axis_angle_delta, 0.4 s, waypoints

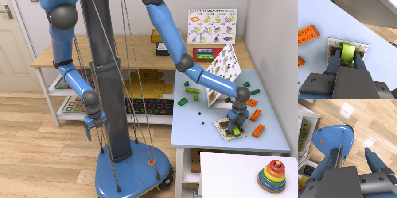R 180 -212 863, 0 0 -100, 0 -100 0, 94. L 525 408 809, 0 0 -100, -34 -94 0, 40. Base. Camera 1100 -466 1756, -68 42 -60, 55 83 -5

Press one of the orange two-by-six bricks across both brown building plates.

right position: 0.0 0.0 0.0
left position: 0.0 0.2 1.3; rotation: 0.02 0.01 -1.00 1.0; gripper: 4.5
base: 0.0 0.0 0.0
